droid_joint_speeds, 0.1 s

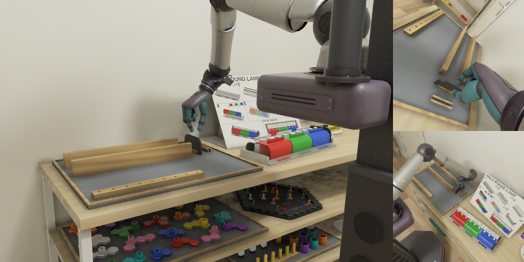R joints -10 74 -36 68 -103 -74 45, 615 10 97, 0 -3 -100, 8 100 -3, 7, tips 15 31 124, 16 62 126, 6 43 74, -10 40 66, -21 39 60. Torso joints 771. Base. Camera -440 708 369, 81 -54 -22, -55 -83 1

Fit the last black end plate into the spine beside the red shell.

[-0.01, 0.02, 0.00, -0.02, -0.03, -0.01, -0.01, 0.93, 0.000, 0.000, 0.000, 0.000, 0.000, 0.000, 0.000, 0.000, 0.000, 0.000, 0.000, 0.000, 0.000, 0.000, 0.000, 0.000, 0.000, 0.000, 0.00]
